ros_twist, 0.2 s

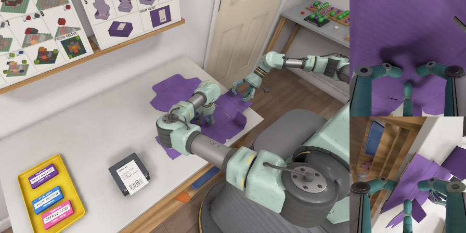R 472 -237 817, 0 66 -75, 0 75 66, 44, tips 0 -31 133, 26 15 132, -26 15 132. L 498 0 801, 10 -14 -99, 51 86 -7, 34, tips 0 26 128, 19 -11 128, -23 -13 131. Base. Camera 115 497 1624, 46 -37 -80, -60 -80 2

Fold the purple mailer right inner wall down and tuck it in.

right_twist: {linear: {x: 0.001, y: 0.018, z: 0.103}, angular: {x: 0.07, y: 0.01, z: 0.00}}
right_gripper: {position: 0.045}
right_thumb: {thumb_x: 0.000, thumb_y: 0.000, thumb_z: 0.000}
right_index: {index_x: 0.000, index_y: 0.000, index_z: 0.000}
right_middle: {middle_x: 0.000, middle_y: 0.000, middle_z: 0.000}
left_twist: {linear: {x: 0.000, y: 0.000, z: 0.000}, angular: {x: 0.00, y: 0.00, z: 0.00}}
left_gripper: {position: 0.041}
left_thumb: {thumb_x: 0.000, thumb_y: 0.000, thumb_z: 0.000}
left_index: {index_x: 0.000, index_y: 0.000, index_z: 0.000}
left_middle: {middle_x: 0.000, middle_y: 0.000, middle_z: 0.000}
cmd_vel: {linear: {x: 0.000, y: 0.000}, angular: {z: 0.00}}
